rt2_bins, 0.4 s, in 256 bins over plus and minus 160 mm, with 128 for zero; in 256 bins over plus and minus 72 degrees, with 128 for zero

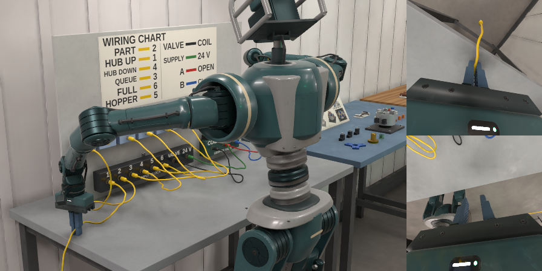R 299 -306 277, -26 0 -97, 1 -100 0, 28. L 459 413 14, -1 0 -100, 95 31 -1, 4. Base. Camera -870 1281 723, 66 -71 -26, -73 -68 -1

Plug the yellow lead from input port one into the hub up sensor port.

0 128 128 128 128 128 128 191 127 127 136 128 128 127 254 128 128 128
